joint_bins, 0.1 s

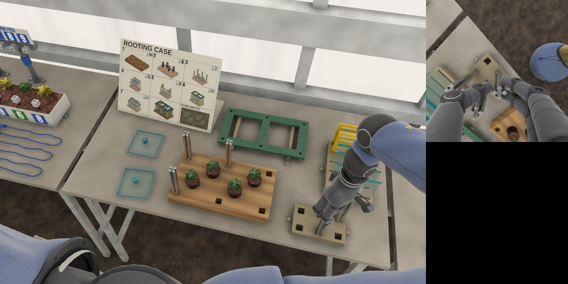R joints 102 74 -125 113 -67 -6 -9, 577 -541 165, 0 0 -100, -73 69 0, 15, tips 0 -20 177, 15 15 178, -15 19 178. Torso joints 912. Base. Camera 31 -343 1111, 59 17 -79, 27 -96 -1

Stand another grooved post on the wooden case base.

129 129 129 129 126 129 129 0 128 132 126 128 126 126 128 125 127 128 128 128 128
